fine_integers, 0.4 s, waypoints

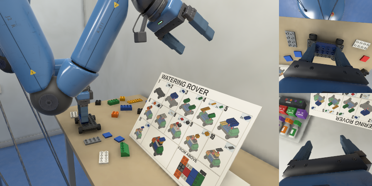R 550 -249 411, 81 -6 -58, -25 86 -44, 94. L 263 122 56, 0 0 -100, -14 99 0, 62. Base. Camera 247 -734 449, 29 90 -32, 95 -30 3
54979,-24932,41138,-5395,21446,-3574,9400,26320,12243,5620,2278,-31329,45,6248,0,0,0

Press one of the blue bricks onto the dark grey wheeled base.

55111,-24891,41077,-5402,21458,-3575,9400,26324,12356,4104,2282,-31304,20,5250,3,-7,-3
